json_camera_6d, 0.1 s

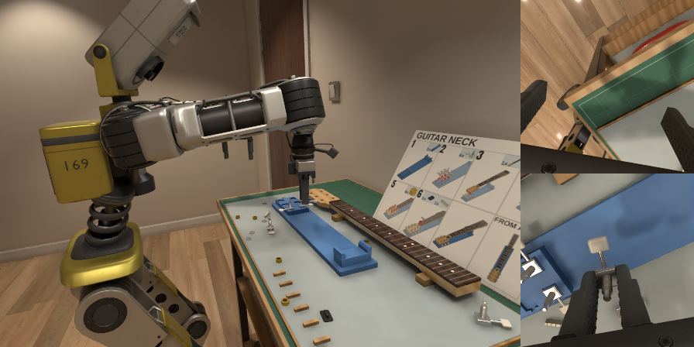R 129 72 871, 7 97 24, 4 24 -97, 19. L -91 -72 1229, 7 96 25, 87 6 -48, 110. Base. Camera 402, -8 -96 -26
{"right": {"position": [0.129, 0.072, 0.871], "rotation": [0.997, -0.074, 0.024, 0.041, 0.240, -0.970], "gripper": 0.019}, "left": {"position": [-0.091, -0.072, 1.229], "rotation": [0.481, -0.257, 0.838, 0.873, 0.059, -0.483], "gripper": 0.110}, "base": [0.000, 0.000, 0.000]}

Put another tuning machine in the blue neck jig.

{"right": {"position": [0.125, 0.059, 0.920], "rotation": [0.984, -0.111, 0.139, 0.162, 0.235, -0.958], "gripper": 0.000}, "left": {"position": [-0.091, -0.072, 1.229], "rotation": [0.481, -0.256, 0.838, 0.873, 0.059, -0.484], "gripper": 0.110}, "base": [0.000, 0.000, 0.000]}
